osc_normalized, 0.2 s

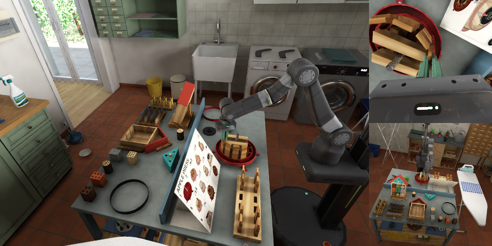R 632 -9 159, 0 0 -100, 93 37 0, 7. Base. Camera 720 960 979, 12 -80 -59, -99 -12 -4

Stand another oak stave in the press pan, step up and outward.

[0.000, 0.001, -0.031, 0.000, 0.000, 0.000, 1.00, 0.000, 0.000, 0.000]
